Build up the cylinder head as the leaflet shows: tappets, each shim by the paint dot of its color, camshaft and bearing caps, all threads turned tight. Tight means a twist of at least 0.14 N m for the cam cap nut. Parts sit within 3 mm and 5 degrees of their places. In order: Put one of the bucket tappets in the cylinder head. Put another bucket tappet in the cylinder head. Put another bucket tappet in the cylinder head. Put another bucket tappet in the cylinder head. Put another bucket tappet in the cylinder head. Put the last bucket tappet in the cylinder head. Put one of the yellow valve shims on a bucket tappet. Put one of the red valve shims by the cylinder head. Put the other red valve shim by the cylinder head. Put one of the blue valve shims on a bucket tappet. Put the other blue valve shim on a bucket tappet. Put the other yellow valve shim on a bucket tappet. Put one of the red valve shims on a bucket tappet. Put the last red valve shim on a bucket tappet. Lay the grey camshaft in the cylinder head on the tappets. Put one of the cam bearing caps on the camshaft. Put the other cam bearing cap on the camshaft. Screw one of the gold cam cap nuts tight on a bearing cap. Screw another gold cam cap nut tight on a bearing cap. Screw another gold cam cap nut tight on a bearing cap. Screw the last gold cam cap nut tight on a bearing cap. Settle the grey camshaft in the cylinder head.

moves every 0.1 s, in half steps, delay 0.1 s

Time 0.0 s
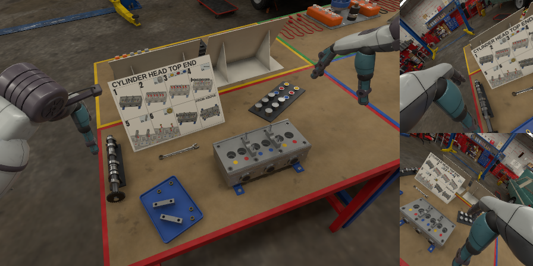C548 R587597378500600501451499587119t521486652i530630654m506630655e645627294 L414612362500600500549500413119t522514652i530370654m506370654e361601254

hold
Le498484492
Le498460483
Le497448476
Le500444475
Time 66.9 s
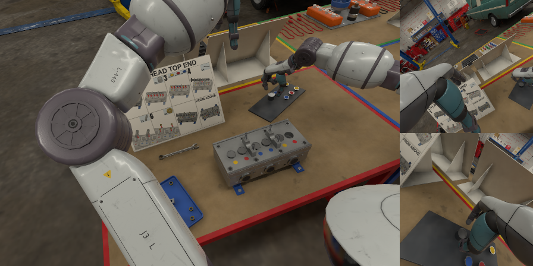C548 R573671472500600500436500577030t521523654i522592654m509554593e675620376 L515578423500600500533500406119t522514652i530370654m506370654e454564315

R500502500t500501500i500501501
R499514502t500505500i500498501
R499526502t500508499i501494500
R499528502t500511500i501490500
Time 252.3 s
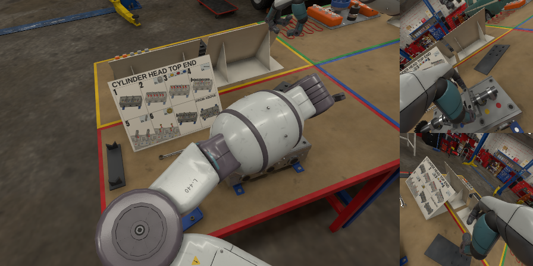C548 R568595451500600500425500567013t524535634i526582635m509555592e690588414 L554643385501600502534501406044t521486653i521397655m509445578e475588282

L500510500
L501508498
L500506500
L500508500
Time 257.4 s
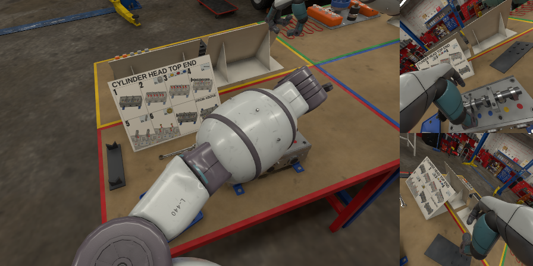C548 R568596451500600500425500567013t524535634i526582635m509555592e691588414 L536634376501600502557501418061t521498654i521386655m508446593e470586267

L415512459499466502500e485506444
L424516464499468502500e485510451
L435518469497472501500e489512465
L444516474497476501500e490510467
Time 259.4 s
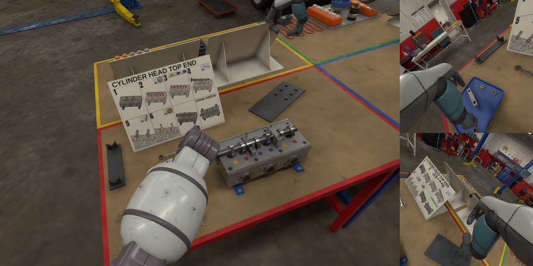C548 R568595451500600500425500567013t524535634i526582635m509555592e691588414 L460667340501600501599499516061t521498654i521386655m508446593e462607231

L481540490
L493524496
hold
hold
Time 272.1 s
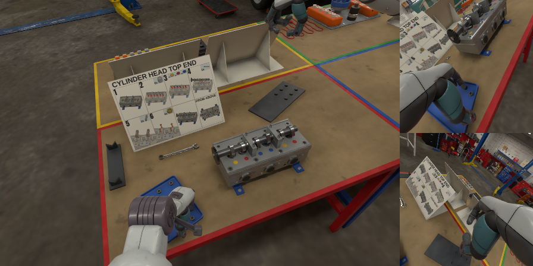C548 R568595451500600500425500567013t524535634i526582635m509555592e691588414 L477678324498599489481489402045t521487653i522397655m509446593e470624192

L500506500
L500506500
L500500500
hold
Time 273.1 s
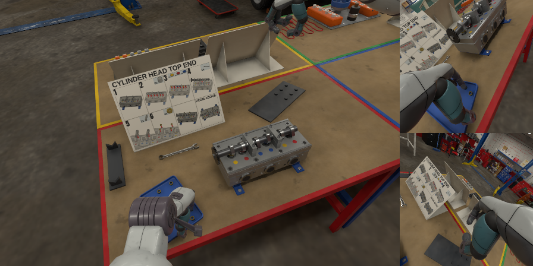C548 R568595451500600500425500567013t524535634i526582635m509555592e691588414 L477679324498599490481489402045t521487653i522397655m509446593e470624192

L483500482
L482500483i500501500
L482500483
L483500484
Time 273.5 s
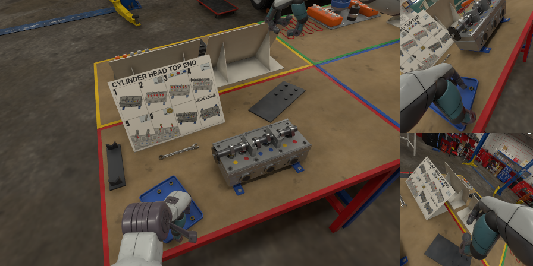C548 R568595451500600500425500567013t524535634i526582635m509555592e691588414 L473678321498599490481490402045t521487653i521397655m509446593e472624188

L489494492
L496486498
L502476501
L502472501
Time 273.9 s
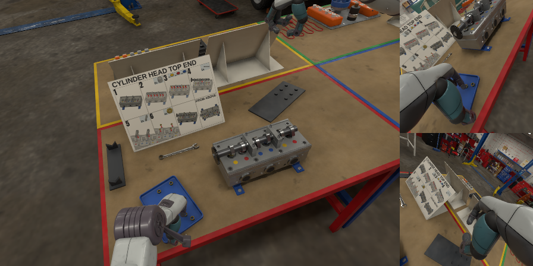C548 R568595451500600500425500567013t524535634i526582635m509555592e691588414 L471677319498599490481490402045t521487653i521397655m509446593e472624187

L502480501
hold
hold
hold
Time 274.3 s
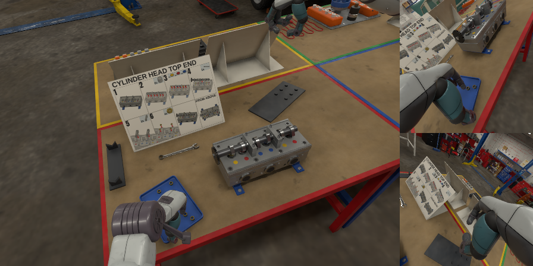C548 R568595451500600500425500567013t524535634i526582635m509555592e691588414 L472673319498599490481489402045t521487653i521397655m509446593e472624187

hold
L502490501500510500500
L504482500500520500500
L510484499500526500500
L513494498500530500500
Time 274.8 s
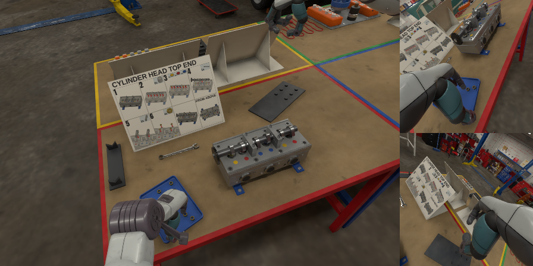C548 R568595451500600500425500567013t524535634i526582635m509555592e691588414 L472671319497599490473489404045t521487653i521397655m509446593e472624188

L511502497500532500500
L507510499498532499500
L504520500498524499500
L502528501500514500500
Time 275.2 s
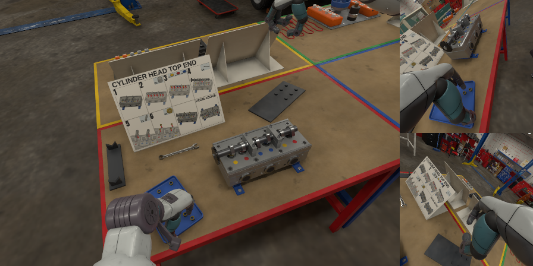C548 R568595451500600500425500567013t524535634i526582635m509555592e691588414 L474671318495599491452489413045t521487653i521397655m509446593e470624191

L501520498500506500500
hold
hold
hold
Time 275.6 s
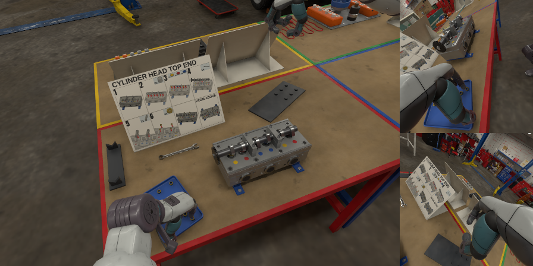C548 R568595451500600500425500567013t524535634i526582635m509555592e691588414 L475675318494599491446489417045t521487653i521397655m509446593e470624192

hold
L500504500
L500510500
L500512500
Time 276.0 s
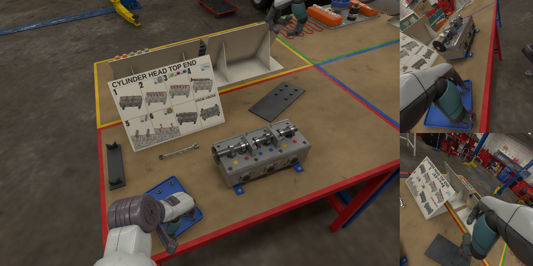C548 R568595451500600500425500567013t524535634i526582635m509555592e691588414 L475676318494599491446489416045t521487653i521397655m509446593e470625192

L500510500e499494502
L500508500
L500506500
L500508500
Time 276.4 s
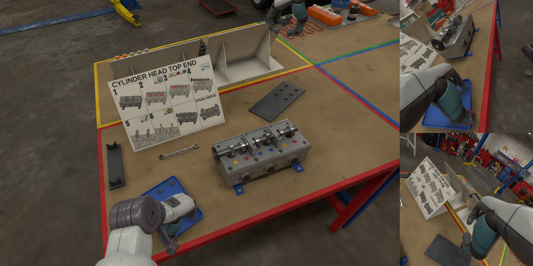C548 R568595451500600500425500567013t524535634i526582635m509555592e691587414 L475678319494599491446489416045t521487653i521397655m509446593e470624192

L500506500
L500504500
L500504500
L500500500
Li501499500
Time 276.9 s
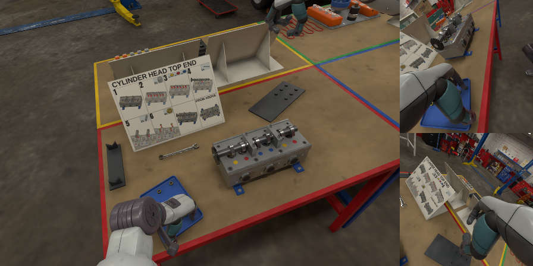C548 R568595451500600500425500567013t524535634i526582635m509555592e691587414 L475679318494599491446489416045t521487653i521397655m509446593e470624192

hold
hold
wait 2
L491502495
L481502490
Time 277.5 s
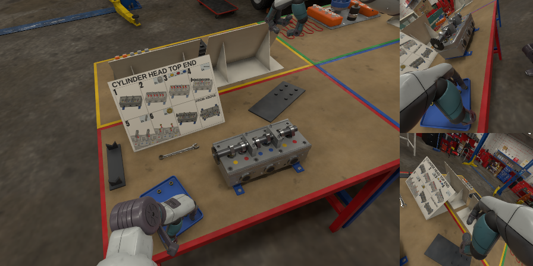C548 R568595451500600500425500567013t524535634i526582635m509555592e691587414 L475679318494599491446489416045t521487653i522397655m509446593e470624192

L477502488i499501500
L477502488
L477502488
L477502488
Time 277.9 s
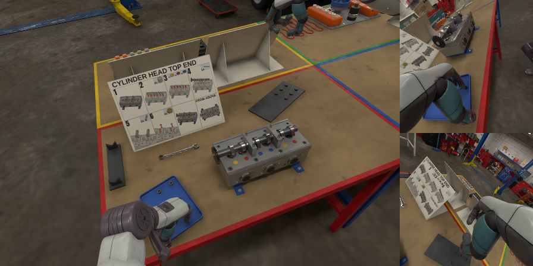C548 R568595451500600500425500567013t524535634i526582635m509555592e691587414 L470679316494599491446490416046t521487653i521396655m509446593e471625190

L479502489
L481500490
L488494493
L496488498
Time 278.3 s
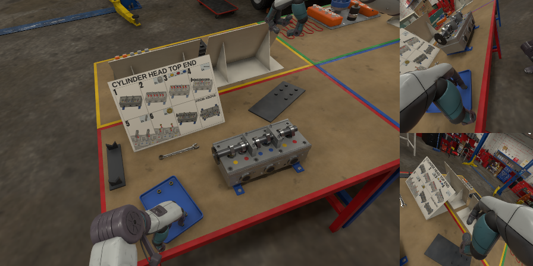C548 R568595451500600500425500567013t524535634i526582635m509555592e691587414 L465678313494599491446490416045t521487653i521397655m509446593e472625188

L502478501
L502470501
L502478501
hold
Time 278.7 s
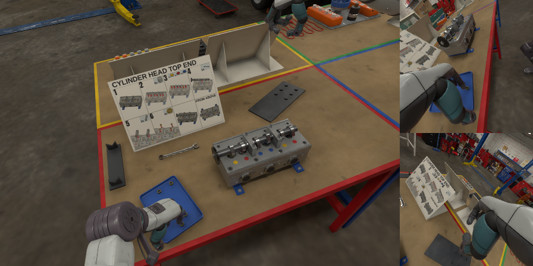C548 R568595451500600500425500567013t524535634i526582635m509555592e691587414 L465673313494599491446489416045t521487653i521397655m509446593e471624189

hold
hold
L494490515500498500500
L492482532500494500500
L490486544500490500500
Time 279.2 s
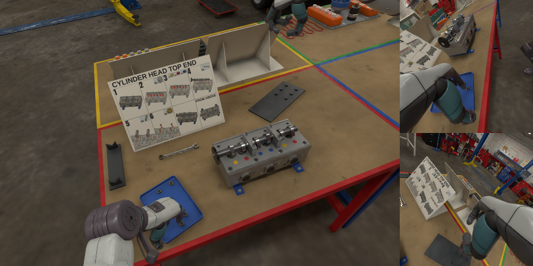C548 R568595451500600500425500567013t524535634i526582635m509555592e691587414 L465672314494599491447489416045t521487653i521397655m509446593e471624190

L488496552500488500500
L487498559500488500500e481488549
L484498564500486500500
L486496560499488502500
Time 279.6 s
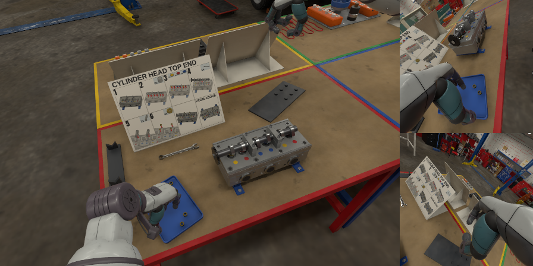C548 R568595451500600500425500567013t524535634i526582635m509555592e691588414 L463671326495599490454489412045t521487653i521397655m509446593e467623199

L486500556501488503500
L485498558502486501500
L485498562502486501500
L487502559502488501500
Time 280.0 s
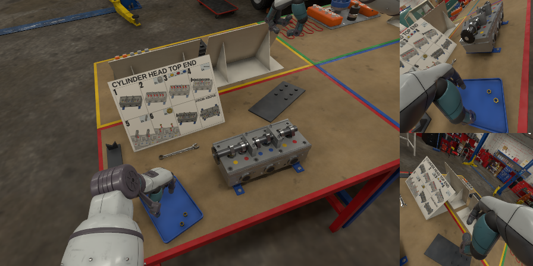C548 R568595451500600500425500567013t524535634i526582635m509555592e690588414 L459670339496599489463489408045t521487653i521397655m509446593e464621211

L489510551502490501500
L493520535500492500500
L495528518e498498517
L496522507501498503500e500498504
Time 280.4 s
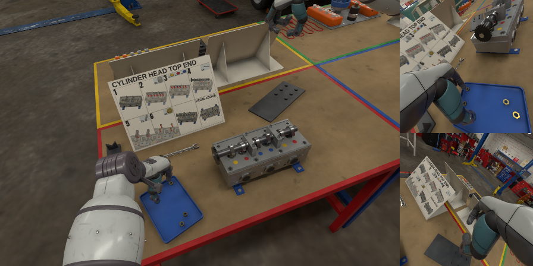C548 R568596451500600500425500567013t524535634i526582635m509555592e691587414 L457673350498599488471488405045t521487653i521397655m509446593e462621221

hold
hold
hold
hold
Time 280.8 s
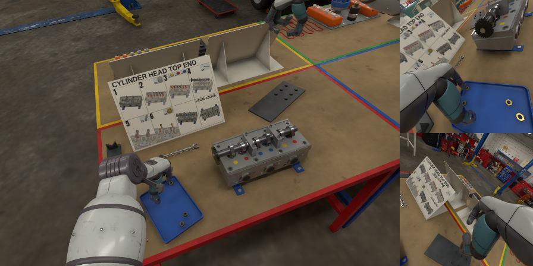C548 R568595451500600500425500567013t524535634i526582635m509555592e691587414 L456675350497599489471488405045t521487653i521397655m509446593e462621221

L503504499
L505508498
L505510498
L503510499
L502510501
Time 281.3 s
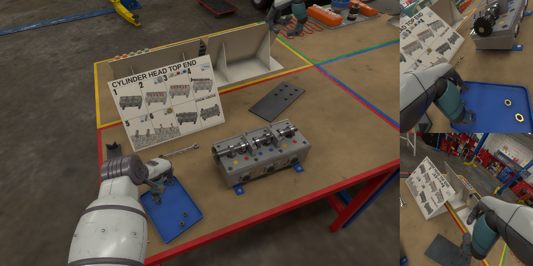C548 R568595451500600500425500567013t524535634i526582635m509555592e691587414 L457676350497599489471488405045t521487653i521397655m509446593e462622221

L500508500
L500506500
L500504500
L500504500
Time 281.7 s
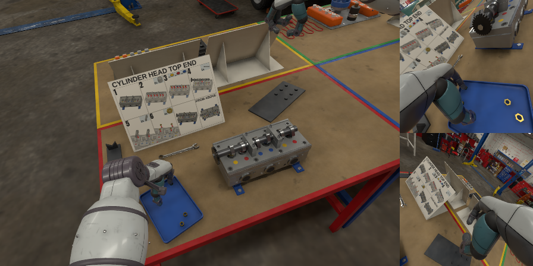C548 R568595451500600500425500567013t524535634i526582635m509555592e691587414 L457678350497599489471488405045t521487653i521397655m509446593e462623221

L500506500
L500506500
L500500500i501499500
hold
hold
